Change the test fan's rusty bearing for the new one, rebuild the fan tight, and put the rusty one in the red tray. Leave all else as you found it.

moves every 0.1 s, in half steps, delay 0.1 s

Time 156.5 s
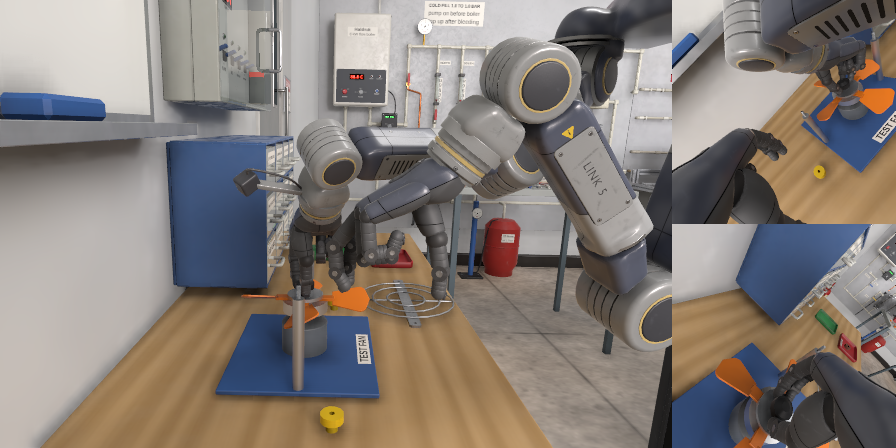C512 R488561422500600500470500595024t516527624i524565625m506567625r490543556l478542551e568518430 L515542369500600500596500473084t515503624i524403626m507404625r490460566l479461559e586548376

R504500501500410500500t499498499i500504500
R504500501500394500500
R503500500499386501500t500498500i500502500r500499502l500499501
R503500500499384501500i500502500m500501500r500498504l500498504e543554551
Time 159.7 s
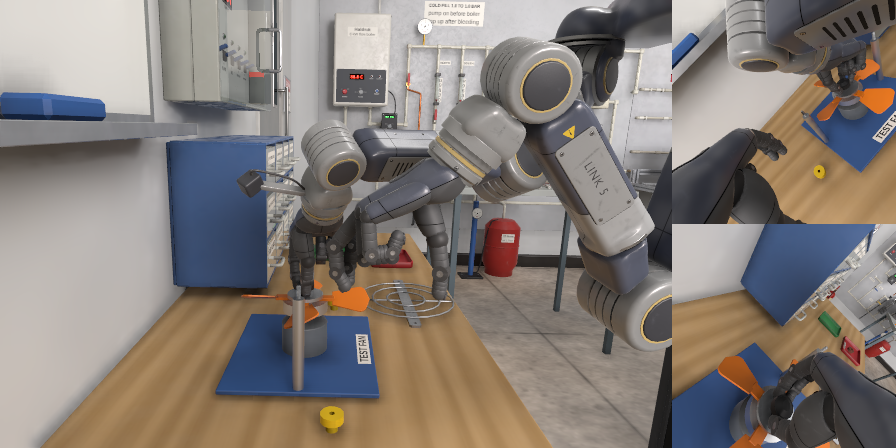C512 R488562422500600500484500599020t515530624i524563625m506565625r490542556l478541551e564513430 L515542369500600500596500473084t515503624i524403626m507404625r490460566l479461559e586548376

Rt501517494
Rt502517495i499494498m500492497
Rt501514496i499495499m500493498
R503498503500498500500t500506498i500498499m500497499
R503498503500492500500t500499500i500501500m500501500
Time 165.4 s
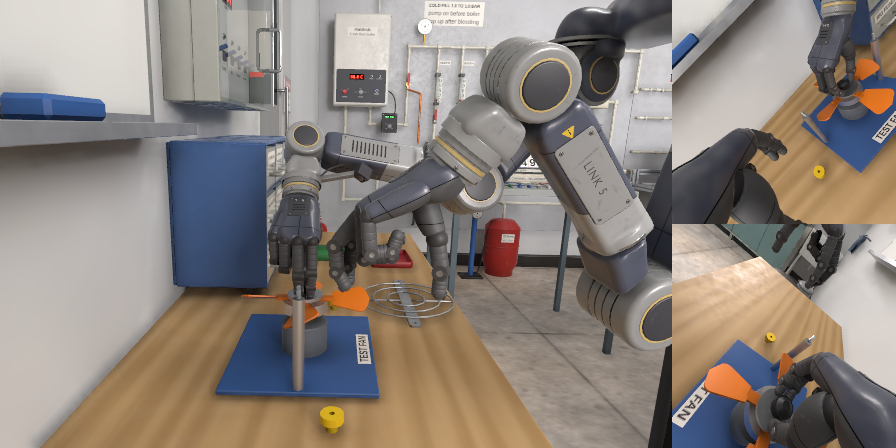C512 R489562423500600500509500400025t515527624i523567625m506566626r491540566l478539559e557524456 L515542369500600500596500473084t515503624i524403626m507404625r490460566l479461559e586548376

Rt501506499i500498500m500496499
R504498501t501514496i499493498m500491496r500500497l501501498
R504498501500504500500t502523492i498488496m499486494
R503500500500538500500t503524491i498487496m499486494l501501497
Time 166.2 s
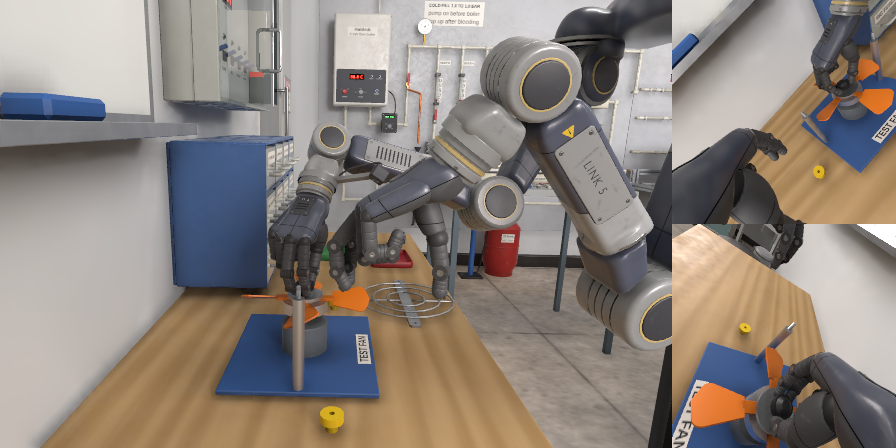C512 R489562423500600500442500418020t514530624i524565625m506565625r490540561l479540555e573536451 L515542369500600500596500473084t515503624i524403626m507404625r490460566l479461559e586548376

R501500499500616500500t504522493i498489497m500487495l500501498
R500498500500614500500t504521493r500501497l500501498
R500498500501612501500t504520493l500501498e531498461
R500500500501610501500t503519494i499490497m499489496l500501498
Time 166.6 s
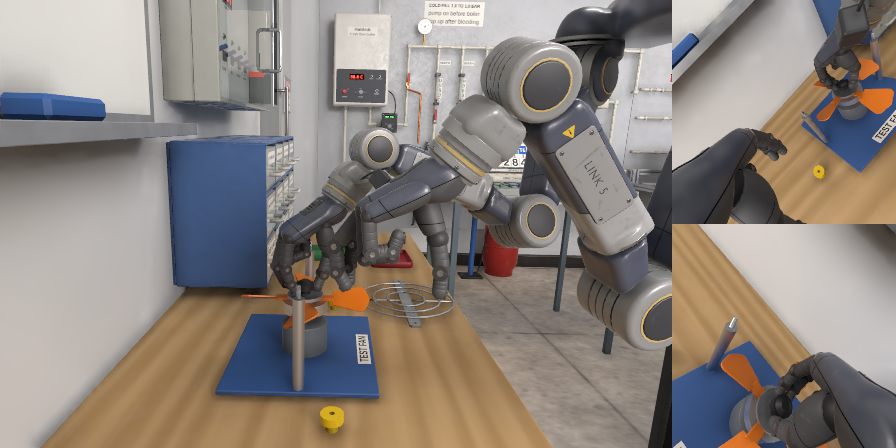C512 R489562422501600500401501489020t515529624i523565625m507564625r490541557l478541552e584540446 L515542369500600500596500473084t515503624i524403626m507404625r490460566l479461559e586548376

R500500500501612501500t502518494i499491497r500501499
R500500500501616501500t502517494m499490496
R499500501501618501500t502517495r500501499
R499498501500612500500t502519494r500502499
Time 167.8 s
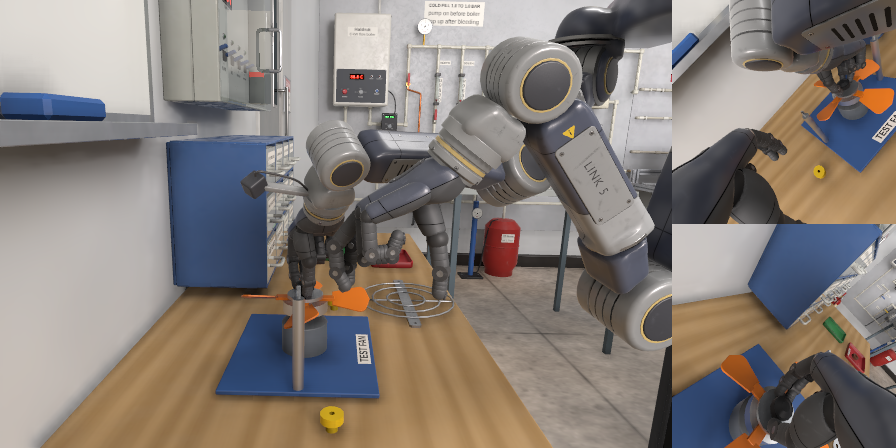C512 R488562422500600500457500590026t515526624i523567625m506567625r490542556l478542551e571522430 L515542369500600500596500473084t515503624i524403626m507404625r490460566l479461559e586548376

R503500500500398500500i500502500e566578535
R503500500500386500500m500502500r500499504l501498502
R504498501500384500500i500501500m500502500r500499503l500499503
R504498504499388501500m500502500l500499502
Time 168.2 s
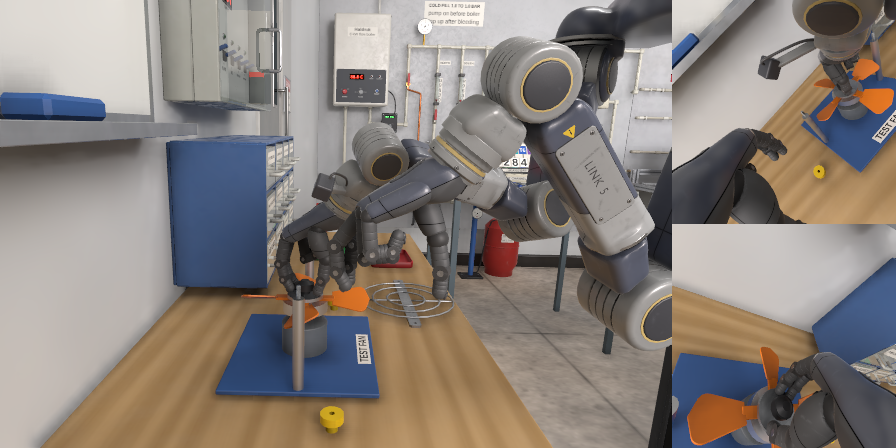C512 R489562422501600500405501531031t515524624i523569625m506570625r490541559l478541553e583537439 L515542369500600500596500473084t515503624i524403626m507404625r490460566l479461559e586548376

R503498503499390501500r500500502l500500502
R502498504499390501500
R503498503500390500500r500500502l500500502
R503500503500388500500r500500502
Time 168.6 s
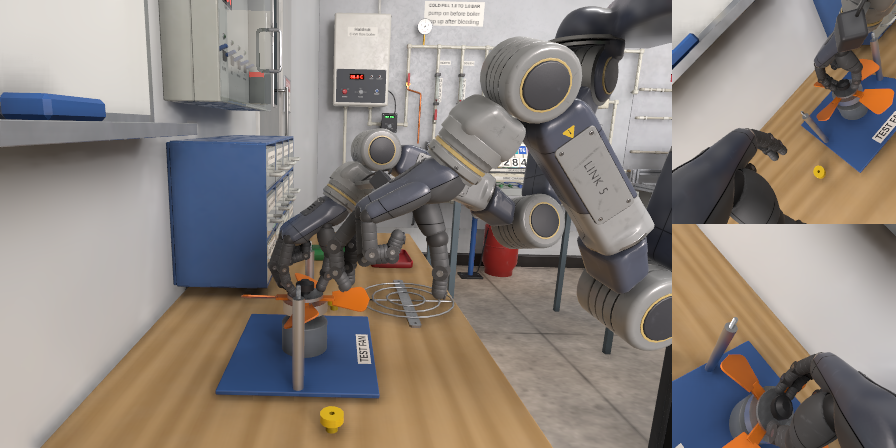C512 R489562422500600501412500452032t515523624i523570625m506571625r490541561l478541555e581540448 L515542369500600500596500473084t515503624i524403626m507404625r490460566l479461559e586548376

R501498501500384500500l500500502e427466519
R502498504499382499500t500503500i500499500m501497500r500499505l501499504
R502498504499384499500t500504500i500497500m501496500
R502498504499392499500m500496500
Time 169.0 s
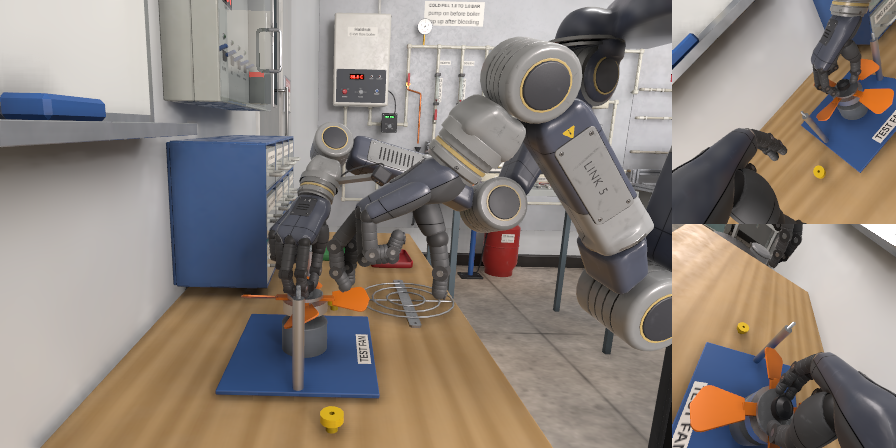C512 R489562423499600501480500402028t515526624i523569625m507568625r490540565l479540559e564531453 L515542369500600500596500473084t515503624i524403626m507404625r490460566l479461559e586548376

R502498504499432499500t500503500m500496500
R502498504499482499500t500498500i500498500m500496500
R504498501500540500500i500498501m500501500
R503498500500588500500i500498501m500501500e571560477
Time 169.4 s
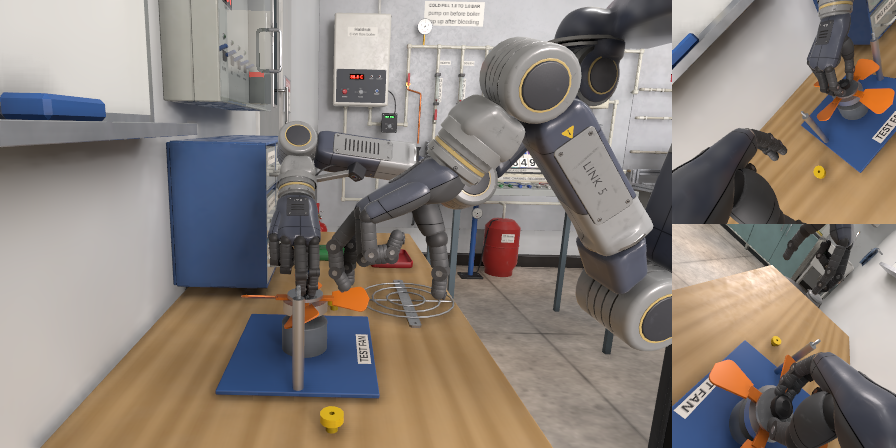C512 R489562423500600500497500400026t515526624i523566625m507566625r490540566l479539560e560527455 L515542369500600500596500473084t515503624i524403626m507404625r490460566l479461559e586548376

R503500500500612500500t500501500i500501500m500498499
R503500500500618500500t501513497i500496498m500492497r500500498l500500499
R501500501500614500500t502523494i499491497m499487496r500500497l500500497
R500498500500610500500t502526491i498488497m499485495
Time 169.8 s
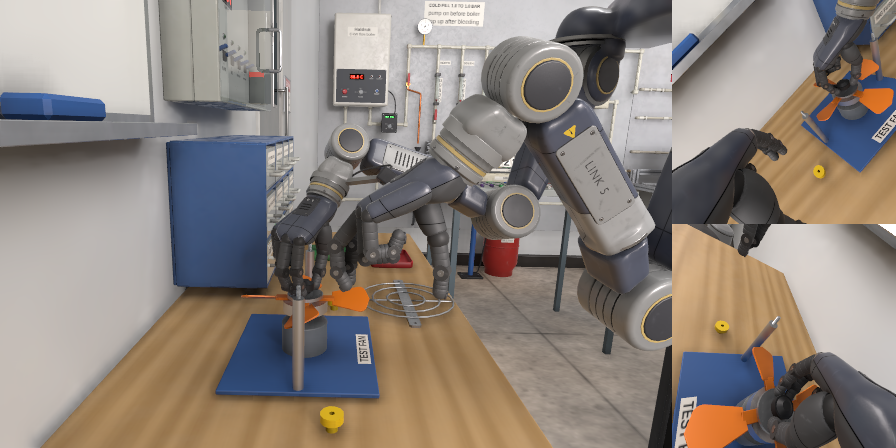C512 R489562422500600500423500436021t515529623i524565624m507566625r491540564l479540558e578539450 L515542369500600500596500473084t515503624i524403626m507404625r490460566l479461559e586548376

R499498501500610500500i498489497r500500497l501500497e543508466
R499498501500610500500t502521493i499491497r500500497
R500500503500610500500i499491497l501501498
R499500504500612500500t501517495i499493498m499489496r499500497l500500498
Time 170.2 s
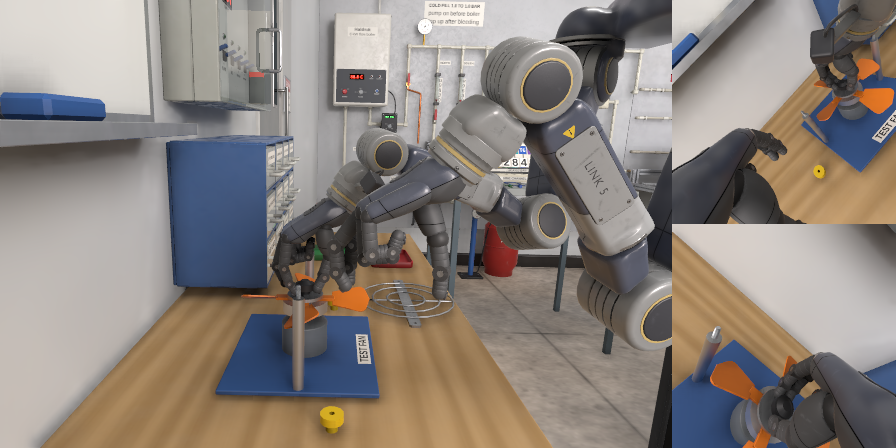C512 R489562422500600499401500512020t516530624i524563625m506565625r491540561l479540555e585539442 L515542369500600500596500473084t515503624i524403626m507404625r490460566l479461559e586548376

R500500506501614499500t501516495i499494498l500500498
R500500506501618499500t501514496i499495499m500490497r500501497l500500498
R500500506501612501500t501516495m500490496l500501498
R503500506501596501500t501520494i499493498m500488496r500501498
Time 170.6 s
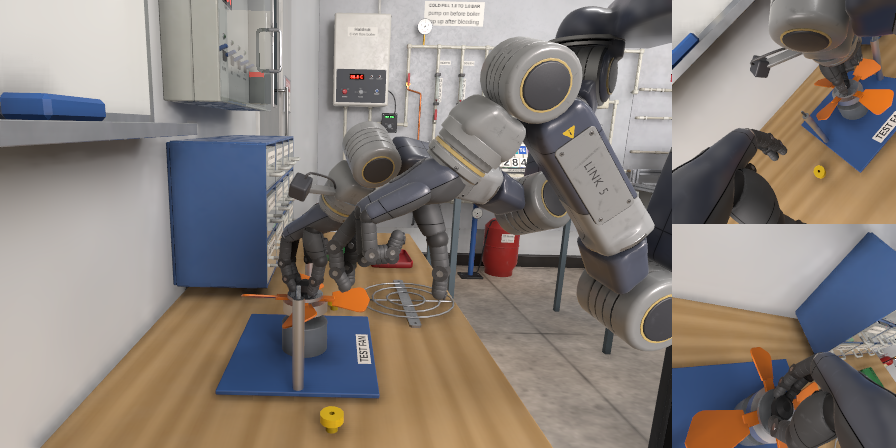C512 R488562422500600500443500582020t515529624i523563625m507565625r490541558l479540553e575525431 L515542369500600500596500473084t515503624i524403626m507404625r490460566l479461559e586548376

R503500506500584500500t502519494r499501498l500501499
R503498506499564499500t501516495i499494498m499490496l500501499
R503498506500532500500t501518494m499489496r500501499
Rt501520493i499493498r500502499
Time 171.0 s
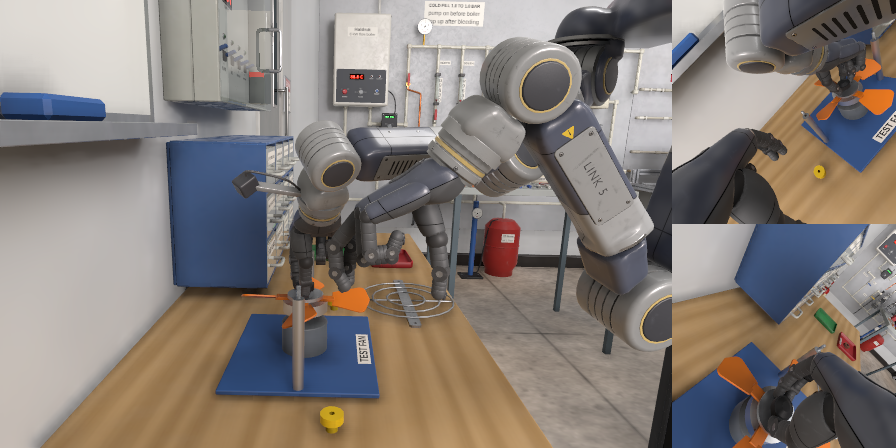C512 R488562422500600501485499599020t515529624i524563625m507565625r490542556l478542551e564511429 L515542369500600500596500473084t515503624i524403626m507404625r490460566l479461559e586548376

Rt502522493m499488495
R503498503497500500500
Rt501521493
hold
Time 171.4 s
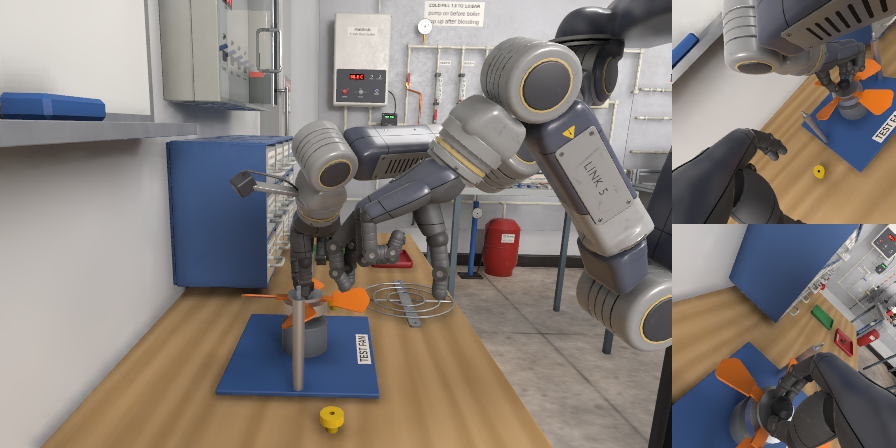C512 R488562422500600500486500599020t516529624i524563625m507565625r490543556l478542551e564511429 L515542369500600500596500473084t515503624i524403626m507404625r490460566l479461559e586548376

R503498503500498500500t501512497i499496499m500493498
R503498503500496500500t500502500i500499500m500499500
R503500503500482500500t500499500i500501500m500501500
R503500503497452500500t500498500i500503500m500503500
R503500500497428500500t500498500i500504500m500504500
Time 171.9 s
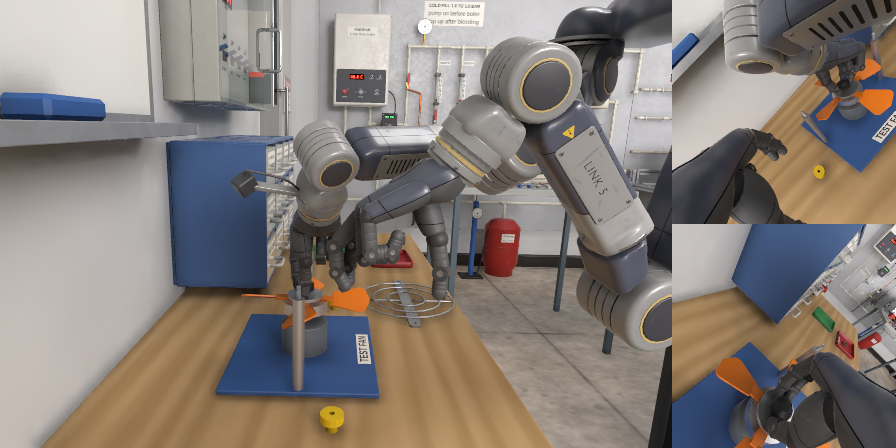C512 R488562422500600500476500597024t516526625i524564625m507566626r490543556l478542551e568517429 L515542369500600500596500473084t515503624i524403626m507404625r490460566l479461559e586548376

R503500500500412500500t499497500i500505500m500506500r500499501l500499501
R503500500500396500500r500499502l500500503e566578535
R504500501500386500500t499498500m500504500r500498506l500499503
R503500503500384503500i500501500r500499504l501498506
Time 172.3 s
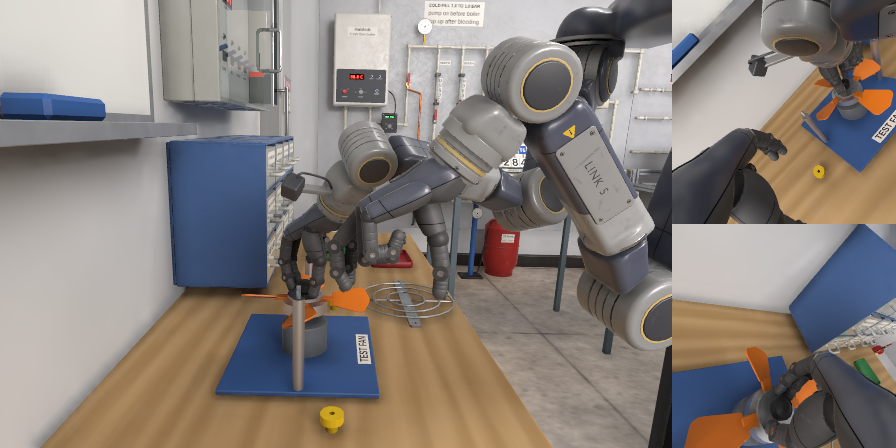C512 R488562422501600500419501559032t516524625i524569625m507571625r490542557l478541553e582534436 L515542369500600500596500473084t515503624i524403626m507404625r490460566l479461559e586548376

R503500503500386503500i500501500r500499507
R503500503500390500500r500499505l500500503
R503500503500390500500m499500500r500499503l500500502
R501500501499388499500r500500502
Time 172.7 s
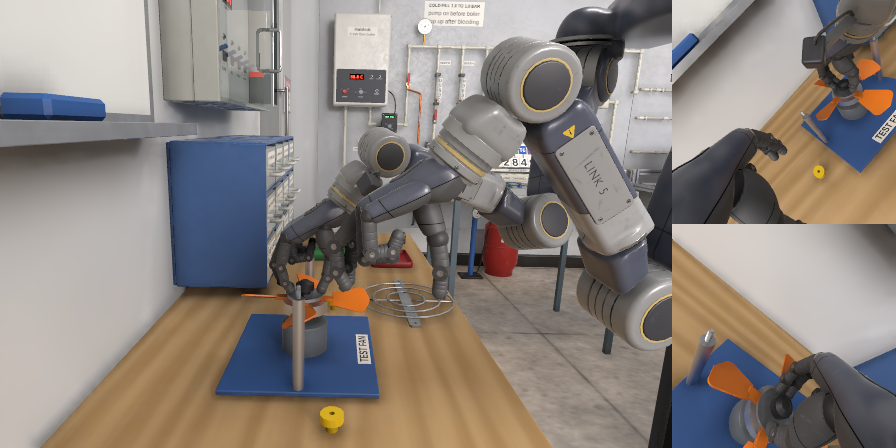C512 R489562422500600501402500479033t515523625i524570625m507572625r490540565l478540558e583540446 L515542369500600500596500473084t515503624i524403626m507404625r490460566l479461559e586548376

R503500503499388499500r500500501
R502500504499384499500m500499500e427464519
R501500501499382499500t500505500i500497500m501496500
R501498501499384499500i500496500m501496500
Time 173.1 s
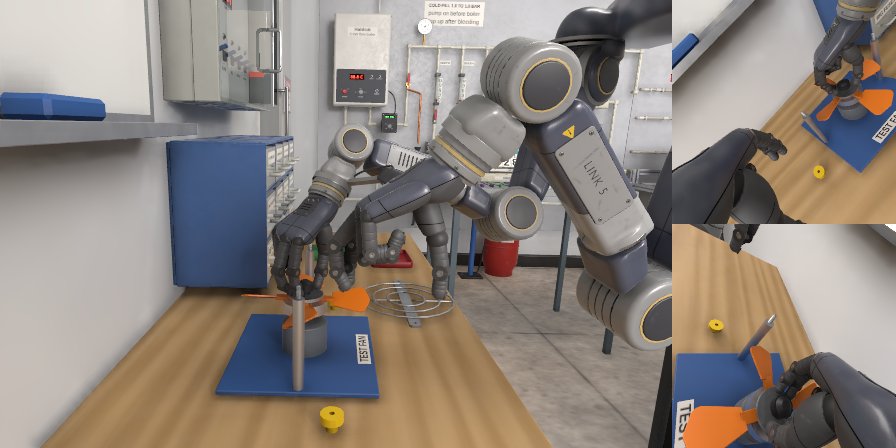C512 R489562423500600501451501413033t515523625i524571625m506571625r490540566l478539559e568533451 L515542369500600500596500473084t515503624i524403626m507404625r490460566l479461559e586548376

R502498504499394501500t500501499m500496500
R502498504499436501500t499498500i500496500m500495500
R503498503500488500500t499499500i500499500m500498500
R503500500500546500500t500511498i499497500m500497499r500500499l501500499
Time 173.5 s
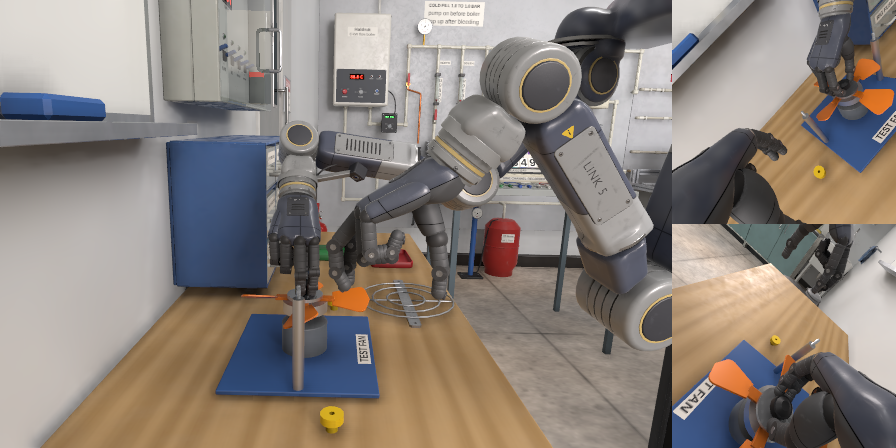C512 R489562423500600500509500400026t516525624i524566625m506566625r490540566l478539559e557524455 L515542369500600500596500473084t515503624i524403626m507404625r490460566l479461559e586548376

R503500500500588500500t502522494i499493498m500492497r500500497l501500497
R504500501500608500500t503528490i498489496m499488495e586562473
R503500500500616500500t503525491r500500497
R500500500500616500500t503525491i498488496m499486494r500500497l501500498
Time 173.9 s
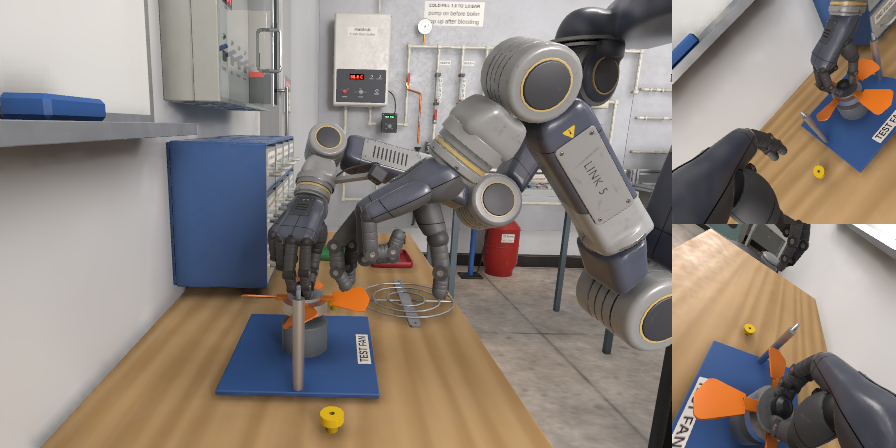C512 R489562423500600500448500415019t515531623i523564625m506566625r490540563l479539557e574537450 L515542369500600500596500473084t515503624i524403626m507404625r490460566l479461559e586548376

R500498500500612500500l501501498
R500498500500610500500r500500497l500501498
R499500501500610500500t503521493i499490497m500488495r500500497l500500498e529496461
R499500501501610501500l500500498
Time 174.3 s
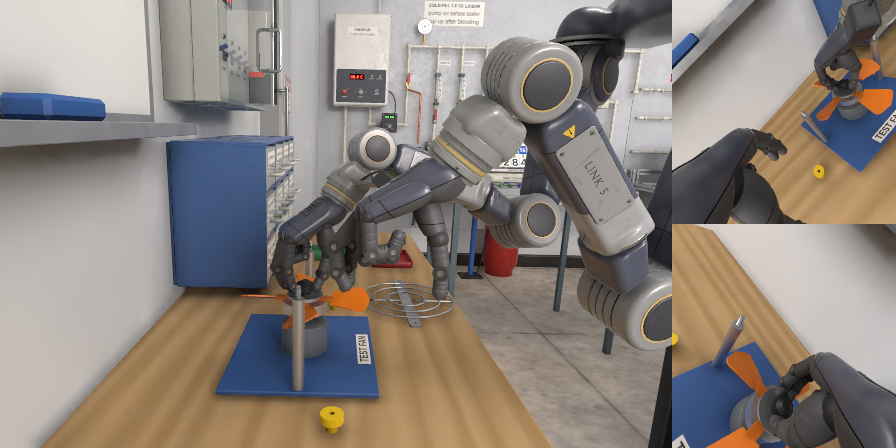C512 R489562422501600500402501482019t515530624i523564624m506566625r490540560l479540554e584540444 L515542369500600500596500473084t515503624i524403626m507404625r490460566l479461559e586548376

R499500501501612501500t503523492r500501497l500501498
R499500501501614501500t503525491i498489497m499486495
R499500504500616500500l500501499
R499500504500612500500r499501499l500501499
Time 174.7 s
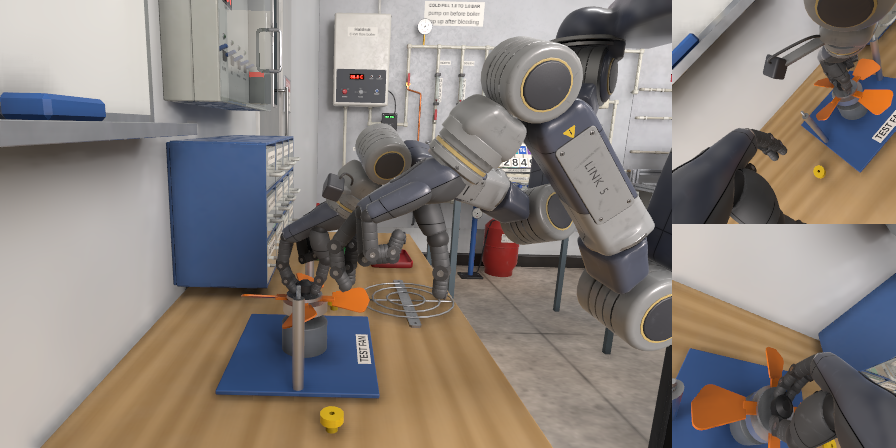C512 R488562422500600500420500561019t514530624i523564625m506566625r490541557l479541552e579530433 L515542369500600500596500473084t515503624i524403626m507404625r490460566l479461559e586548376

R500500506501598501500t504524492m500487495
R500500506500584500500t504523492i499491497m500488495r500502499
R502500504500564500500t502513496i499495498m500493497r500501500
R502498504t500501500i500499500m499499500r500499500
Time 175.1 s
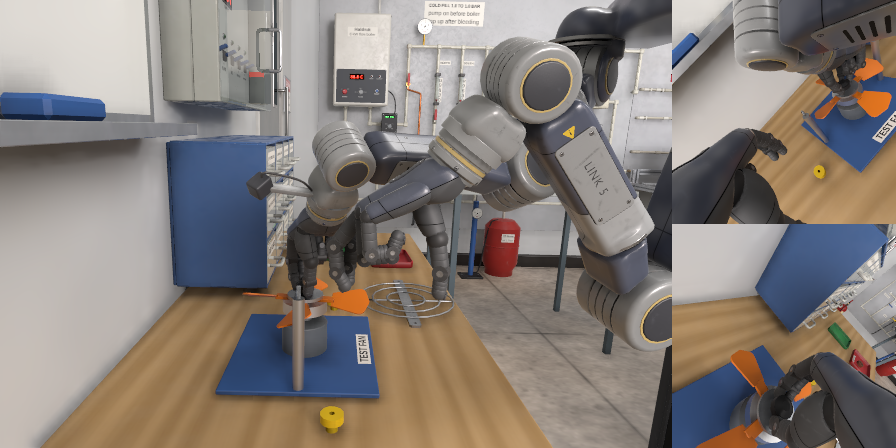C512 R488562422500600500477500597020t514530624i523563625m506565625r490542556l478542551e565513429 L515542369500600500596500473084t515503624i524403626m507404625r490460566l479461559e586548376

R502500504500490500500t500499500i500501500m499501500
R503500503499452501500t500498500i500503500m500503500
R504500501499428501500t500498500i500504500m500504500
R504500501500412500500t500497500i500504500m500504500e569578521
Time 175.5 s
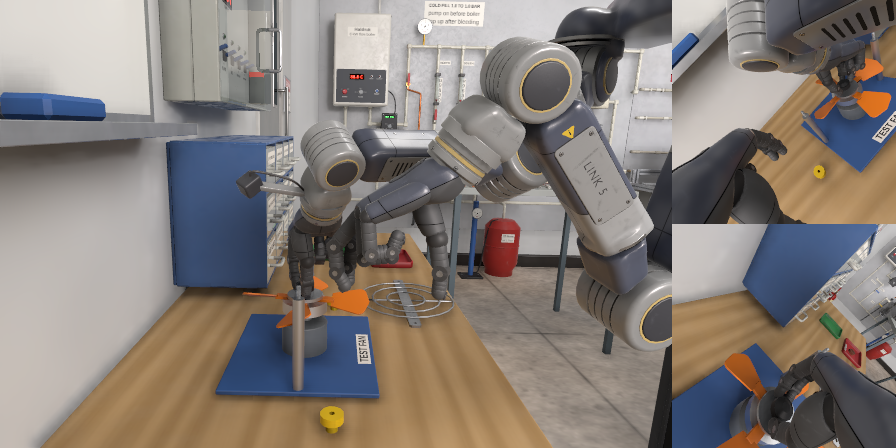C512 R488562422500600499463500593025t515527624i523565625m506568625r490541556l478542551e572522430 L515542369500600500596500473084t515503624i524403626m507404625r490460566l479461559e586548376

R504502501500396500500m500502500
R504500501500386500500t499498499
R504500501501384501500
R503500500500386503500
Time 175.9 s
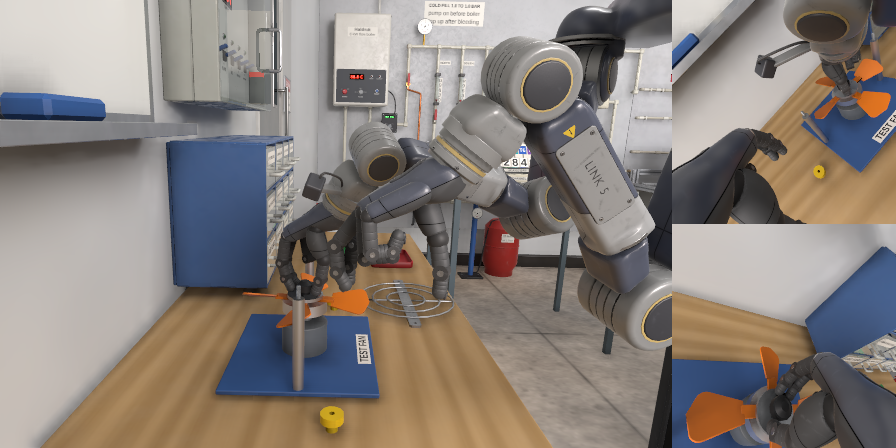C512 R489562422501600500408501540030t515524624i523568625m506570625r490541556l478542551e584536439 L515542369500600500596500473084t515503624i524403626m507404625r490460566l479461559e587547376

R504500501499388501500
R504500501499390501500t500501500
R501500501499388501500
R501500501499386499500e441480522
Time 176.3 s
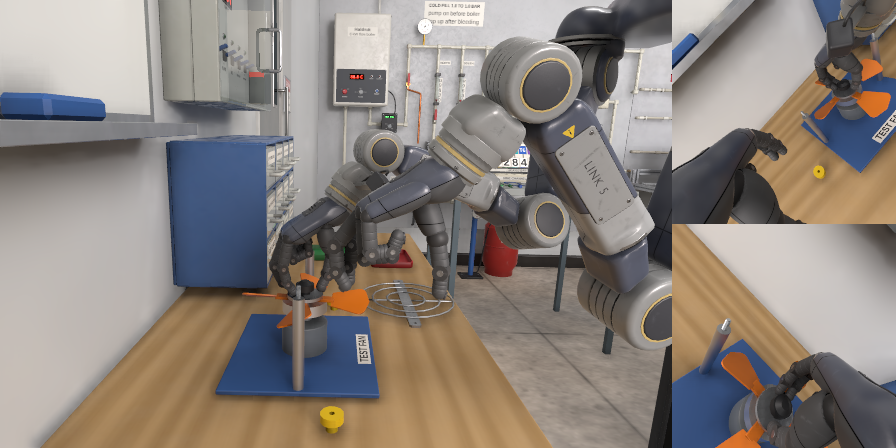C512 R489562422500600501409500460030t514524623i523568625m506570625r490541556l478542551e581539448 L515542369500600500596500473084t515503624i524403626m507404625r490460566l479461559e586547376

R501500501499384499500
R503500503499382499500t501501501i500498501m501497501r500499510l501497509
R503500503500384500500t501502501i500497501m501496501
R503500503499394501500t501503500i501497500m500496500
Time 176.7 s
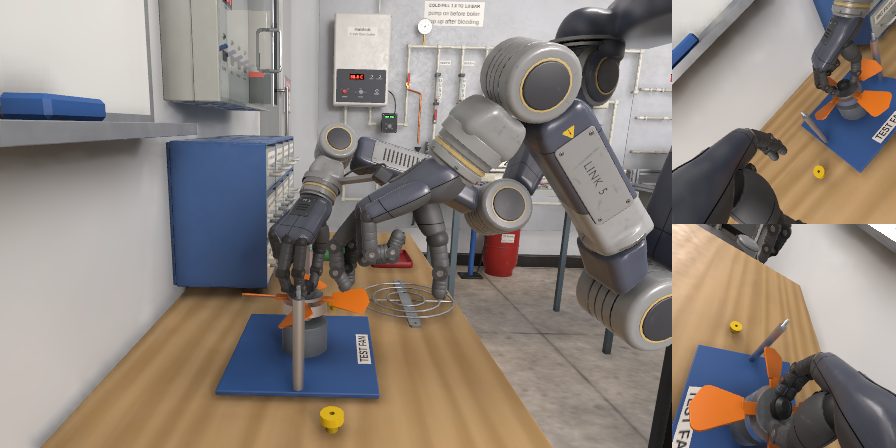C512 R489562423500600500472500404028t515525624i523568625m506568625r490540562l479540556e563529453 L515542369500600500596500473084t515503624i524403626m507404625r490460566l479461559e586548376

R503500506499434501500t500504500i501496500m500496500
R504500504500476500500t500501500i500499500m500499500
Rt500509498i499495499m500494498r500501499l500500499
Rt502519494i498490497m500490496r500500497l500500497
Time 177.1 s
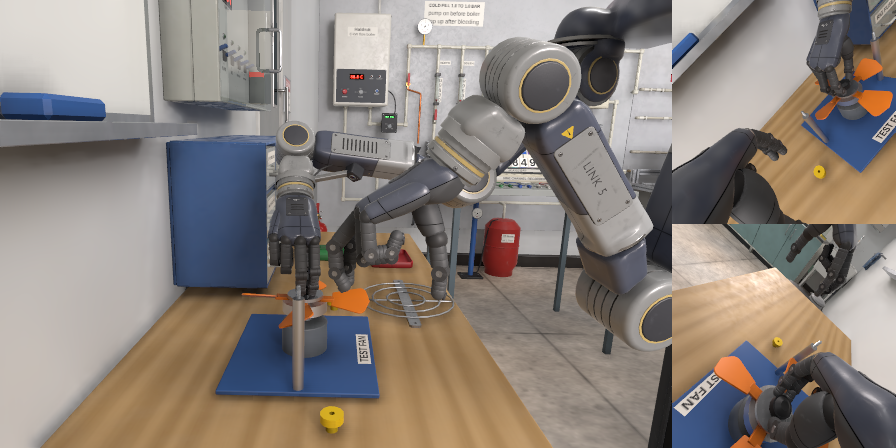C512 R489562423500600500512500401023t515527624i524565626m506566626r490540566l479539560e556523455 L515542369500600500596500473084t515503624i524403626m507404625r490460566l479461559e586548376

R503500503500510500500t503526490i498487495m499486493l501500497
R501500501500548500500t503525491m499486494r500500497
R503500500501590501500t503525491i498487496m499484494r500500497l501501497e573562472
R503500500501612501500t502522493i498488497m500486495r500500497
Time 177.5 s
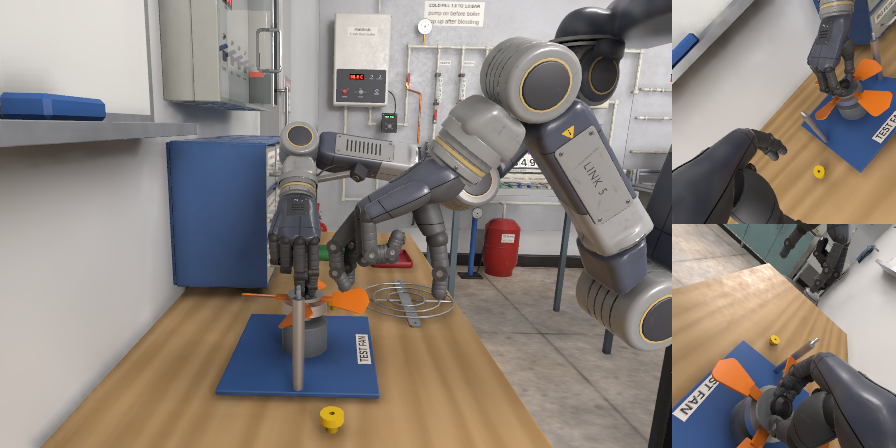C512 R489562423500600500488500401019t516530623i523563625m505565625r490540563l479539557e565530452 L515542369500600500596500473084t515503624i524403626m507404625r490460566l479461559e586548376

R503500500500620500500t502525491i498487496m500485494r500500497l500500498
R501500501500618500500t501519494i499491497m501488495r500500497l500500498
R501500501500616500500t501516495i499492497m501490496l500500498
R500500500500614500500t502514496i499493498r500501498l500501498e547508468
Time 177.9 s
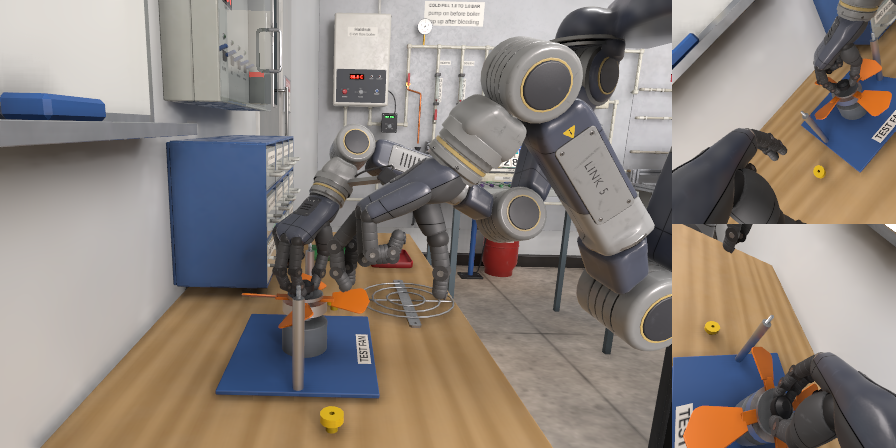C512 R489562422500600500417500444020t515530624i524563625m506565625r490540559l479540553e581540448 L515542369500600500596500473084t515503624i524403626m507404625r490460566l479461559e586548376

R500502500500610500500m500490497r500501498
R501502501501610501500m499489496l500501499
R500502503503612500500r500501499l500501499
R500502503501616499500
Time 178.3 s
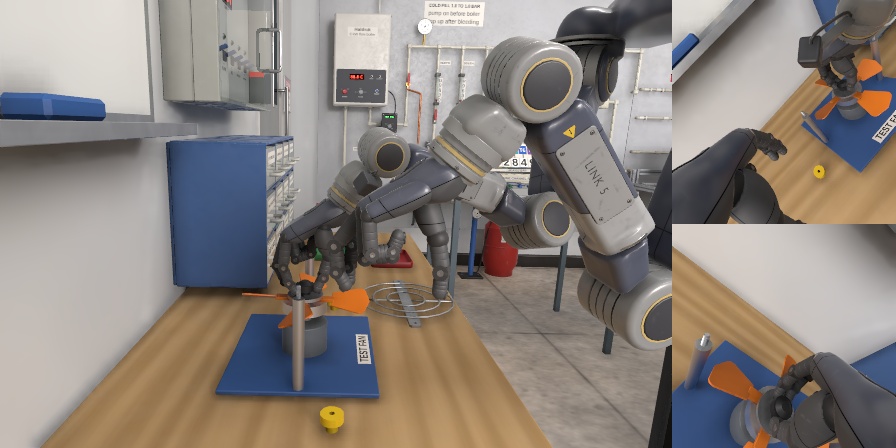C512 R489562422500600499403500523020t513529624i524563625m506566625r490541557l479541552e584536438 L515542369500600500596500473084t515503624i524403626m507404625r490460566l479461559e586548376

R500502503501620499500t505517495r499501499l500501499
R502500504501610499500
R503500506500594500500t508517495r499502499
R503500506500584500500t510516495
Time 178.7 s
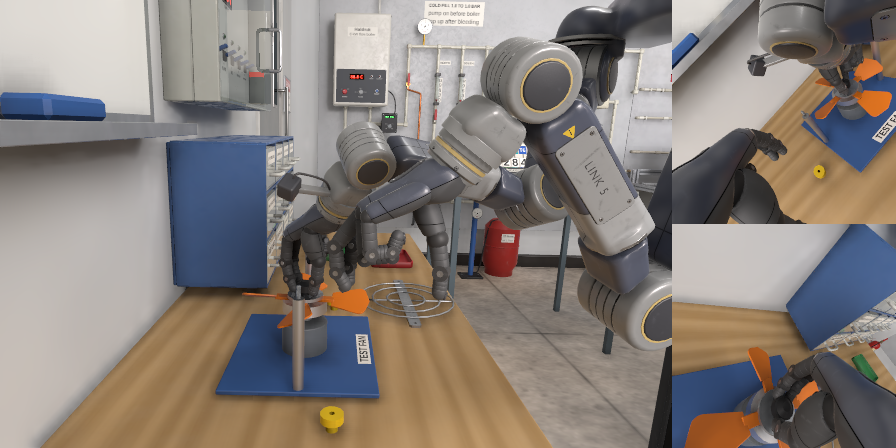C512 R488562422500600500451500587019t510529624i524562625m506566625r490542556l478542551e572521429 L515542368500600500596500473084t515503624i524403626m507404625r490460566l479461559e586548376

R503500506500564500500t511515496i498495499m500490497
R502500504500532500500
Rt513515496i498495498m499492497
Rt514514496
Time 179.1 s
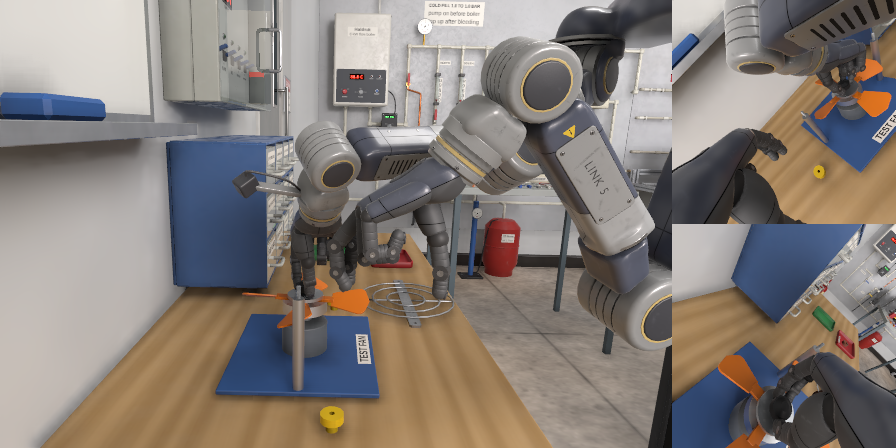C512 R488562422500600501485499599019t509529623i524562625m507564625r489543556l478542551e564511428 L515542369500600500596500473084t515503624i524403626m507404625r490460566l479461559e587548376

Rt513512497i499496498m499493497
Rt507507499i499497500m500496499
R500500503499498501500t500501500i500499500m501500500
Rt500499500i500501500m500502500
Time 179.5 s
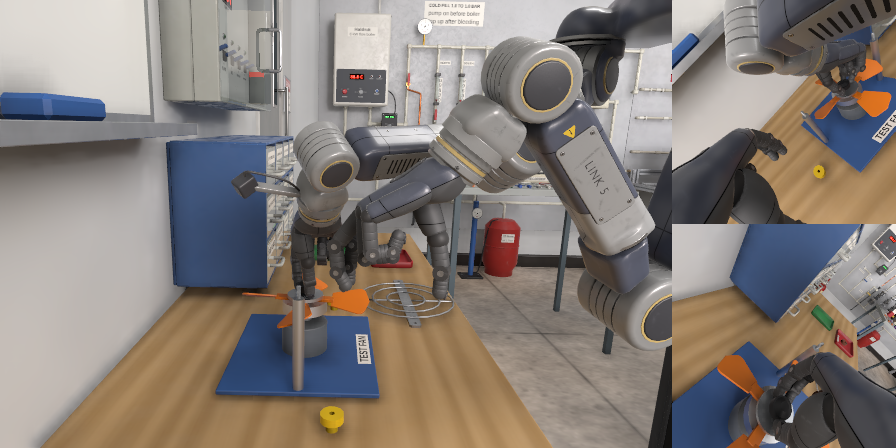C512 R488562423500600500485500599020t508528624i524562625m506564625r489543556l478542551e564512428 L515542369500600500596500473084t515503624i524403626m507404625r490460566l479461559e586548376

R500500500t501498500i500503500m500503500
Rt501497500i500504500m500504500
Rt503493500i500509500m500507500r500499502l500499501
Rt506493500i500509500m500507500r500498504l500498504
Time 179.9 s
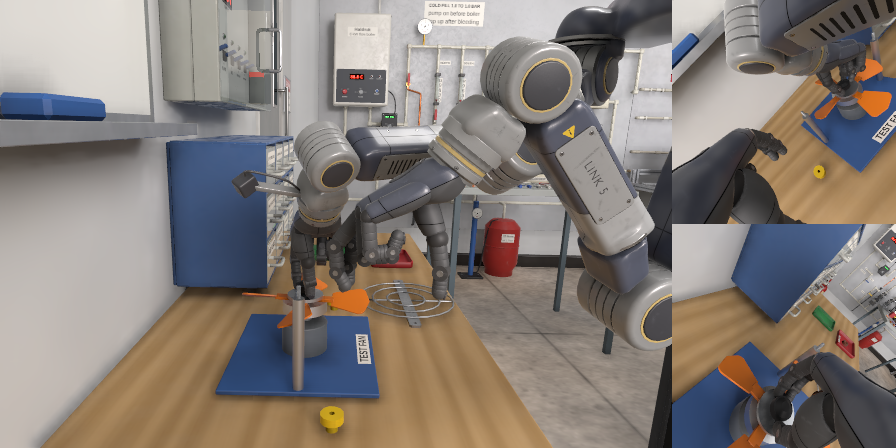C512 R488562422499600500484500599028t508525623i524567625m506569625r490543556l478542551e564512428 L515542369500600500596500473084t515503624i524403626m507404625r490460566l479461559e586548376

Rt507494501i500508500m500506500r501497505l501497504
R503492503t505498501i500505501m500504501r500499506l501499505
R503476503t502501501i500501501m500503501r500500504
R501464501i500498500m500499500r500501503l500500503
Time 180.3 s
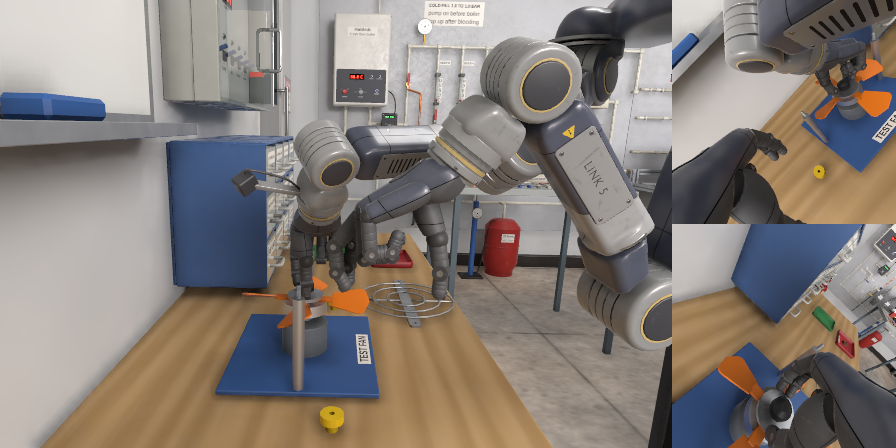C512 R488560423499600500484500599041t515519624i524575626m506575626r490541563l478540557e565512428 L515542369500600500596500473084t515503624i524403626m507404625r490460566l479461559e586548376

R501464501t500502500r500500502
R503474503m500498500r500500502l500500502
R504486501
Rm500499500r500499501l501500501
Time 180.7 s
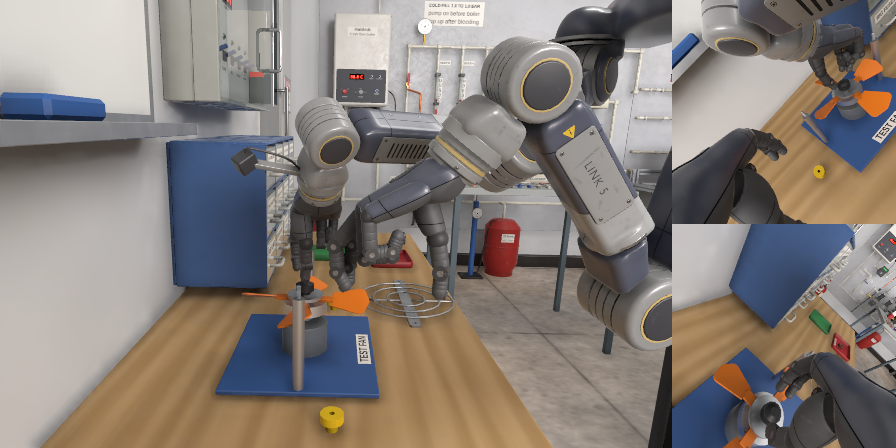C512 R488555422499600500484500599037t515521624i524573625m506573625r490541565l478539559e565511427 L515542369500600500596500473084t515503624i524403626m507404625r490460566l479461559e586548376

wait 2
Lm500501500
Lt500502500i498498500m499511499
Lt500505500i495494499m498536485
Lt500508499i493492498m499549462
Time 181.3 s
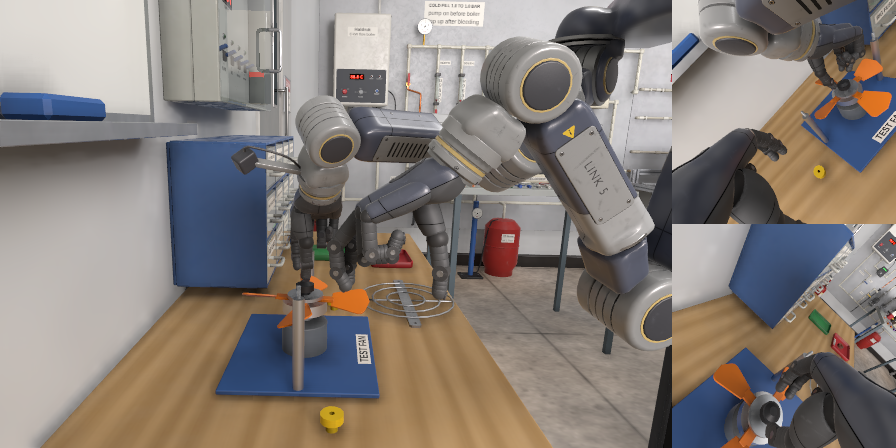C512 R488555422499600500484500599036t515521624i524573625m506572625r490540566l479539559e565511427 L515542369500600500596500473083t515504624i522402626m506411625r490460566l479461559e586548376

Lt500507499i494494498m501536455
Lm501516470
hold
Lm500501494
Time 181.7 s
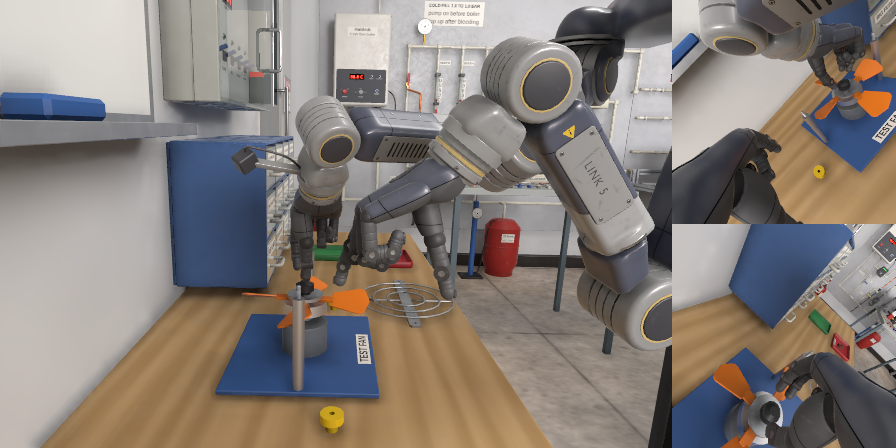C512 R488555422499600500484500599036t515521624i524573625m506572625r490540566l479539559e565511427 L515542369500600500596500473071t515512623i516395624m506456579r490460566l479461559e586548376

hold
hold
Rt500496501i499504502m500496498
Rt500486502i497515502m499483487
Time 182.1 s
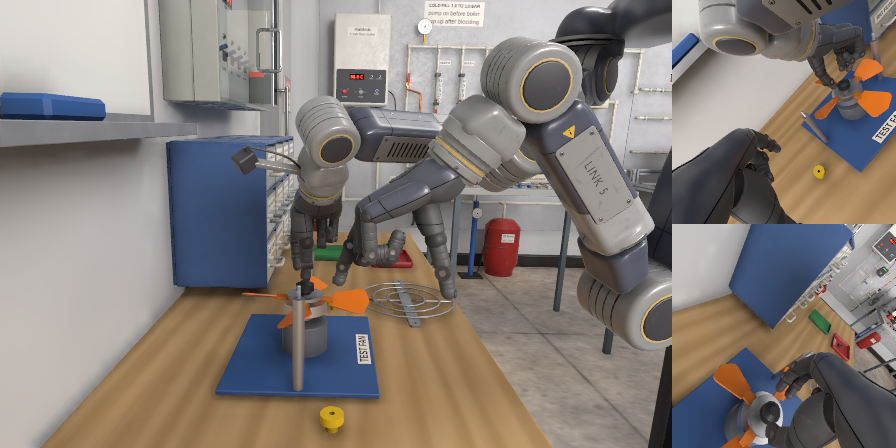C512 R488555422499600500484500599036t515521624i524573625m506572625r490540566l479539559e565511427 L515542369500600500596500473072t515512623i515395624m506457575r490460566l479461559e586548376

Rt500475500i496526500m499476471
Rt500473498i494526497m500477457
Rt500480497i494517496
Rm501499483
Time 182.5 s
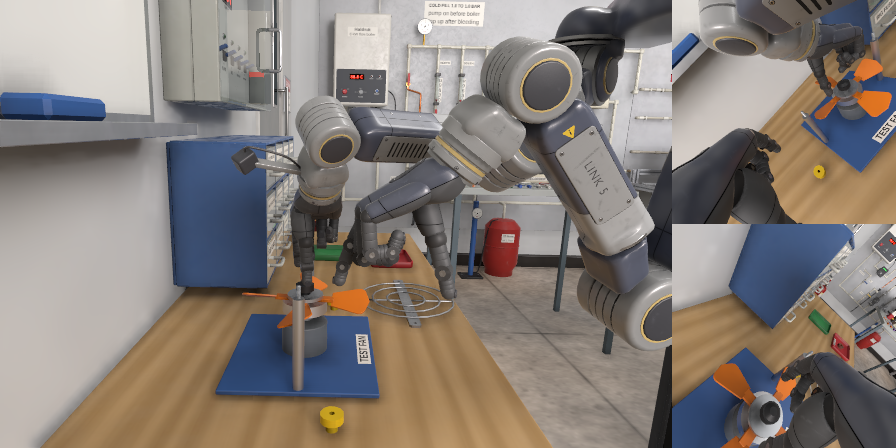C512 R488555422499600500484500599064t515494625i518602625m505544587r490540566l479539559e565511427 L515542369500600500596500473072t515512623i515395624m506457575r490460566l479461559e586548376

Rm501500492
Rm500500496
hold
hold
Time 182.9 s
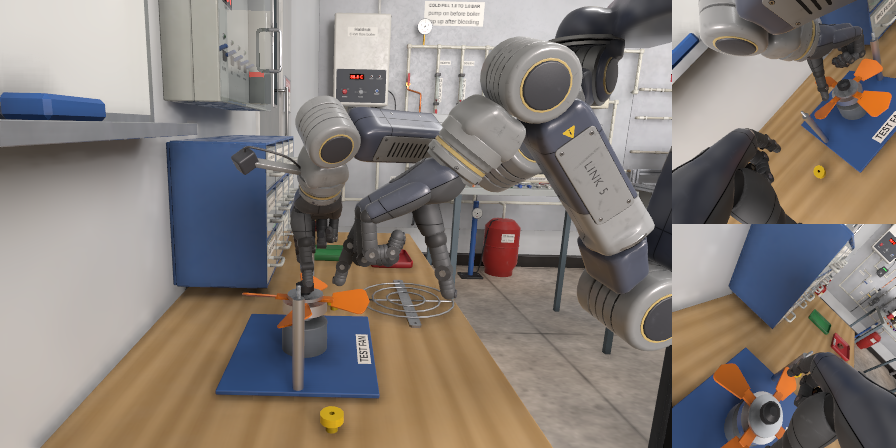C512 R488555422499600500484500599071t515488623i515605624m506544575r490540566l479539559e565511427 L515542369500600500596500473072t515512623i515395624m506457575r490460566l479461559e586548376

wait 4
R503496506500498500500i500498501 L502500504t500497501i499502501
R510478518500486500500t500508501i499484501 L508506518t500487501i499516501
R521460536500474500500t500511501i499482498 L512514536500498500500t500485501i500518498
R534468557500468500500t500513501i500487496e553566508 L517520552500494500500t500488499i500513496
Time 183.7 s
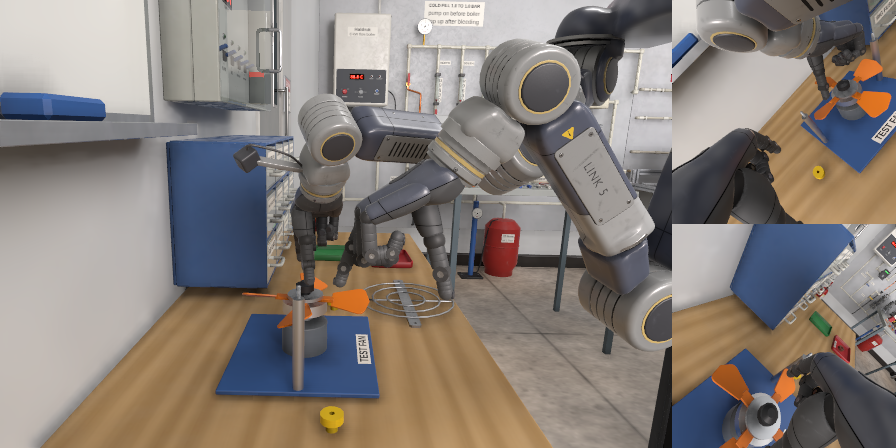C512 R489552425500600500477500597062t515493624i515595625m506544575r490540566l479539559e569517428 L516543371500600500596500473058t515504625i514405625m506457575r490460566l479461559e590549377

R543486571500466500500t500511497i501489485 L520524560500494500500t500491494i501511485
R549498582500464500500t500511490i501489485 L519528567500494500500t501489486i501511485
R554510595500462500500t501513483i501490489 L522536581500492500500t501490484i501510489
R558526604501458499500 L527542594500490500500t501490488
